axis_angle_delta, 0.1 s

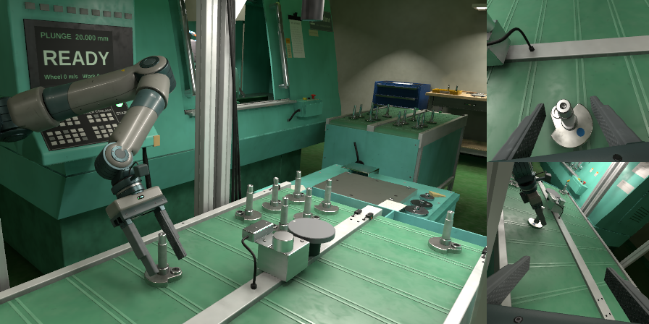R 533 -114 239, 59 69 -43, 80 -45 39, 128. L 673 316 48, 63 7 -77, 11 -99 0, 77. Camera 1292 -181 508, -61 74 -28, 76 65 4

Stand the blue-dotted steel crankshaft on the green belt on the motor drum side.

right position: 0.0 0.0 0.0
left position: -0.2 0.0 0.1
